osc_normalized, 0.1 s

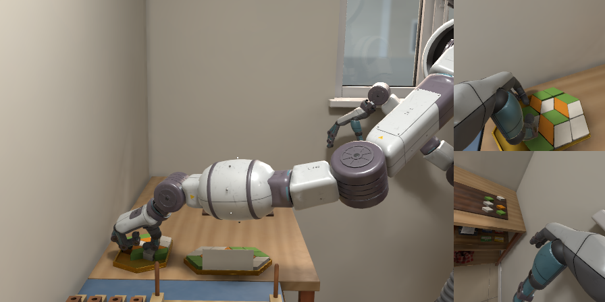R 528 -315 1003, 0 -1 -100, 100 0 0, 119, tips 21 -14 152, 30 130 154, 6 130 155. L 721 716 845, 21 -31 -93, -83 -55 0, 14, tips 24 -33 133, 26 -80 135, 9 -56 79. Base. Camera -196 1636 1384, 55 -81 -20, -83 -56 1

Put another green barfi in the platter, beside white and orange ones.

[0.000, 0.000, 0.000, 0.000, 0.000, 0.000, -1.00, 0.000, 0.000, 0.000, 0.000, 0.000, 0.000, 0.000, 0.000, 0.000, 0.007, -0.061, 0.030, 0.000, 0.000, 0.000, 0.68, 0.000, 0.019, 0.000, -0.006, -0.024, 0.003, 0.000, 0.006, 0.031, 0.000, 0.000, 0.000]
